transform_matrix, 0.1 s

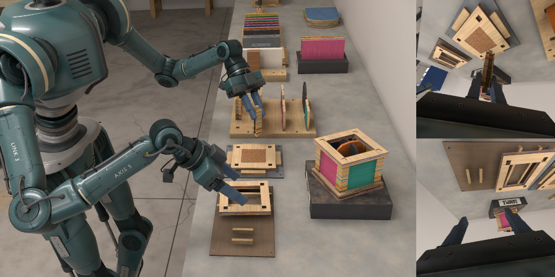R 553 -197 131, 63 28 -73, -40 92 0, 82. L 530 167 122, 49 -48 -73, 69 73 -2, 19. Base. Camera 759 -1009 758, -27 82 -51, 96 27 -6
right matrix: -0.667 -0.399 0.629 0.553 -0.288 0.917 0.277 -0.197 -0.687 0.004 -0.727 0.131; gripper: 0.082
left matrix: -0.538 0.688 0.488 0.530 0.494 0.726 -0.478 0.167 -0.683 -0.016 -0.730 0.122; gripper: 0.019
base: 0.000 0.000 0.000

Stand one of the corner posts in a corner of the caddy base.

right matrix: -0.667 -0.400 0.629 0.553 -0.288 0.917 0.277 -0.197 -0.687 0.004 -0.727 0.131
left matrix: -0.449 0.798 0.402 0.544 0.576 0.602 -0.552 0.147 -0.683 -0.016 -0.730 0.119; gripper: 0.000
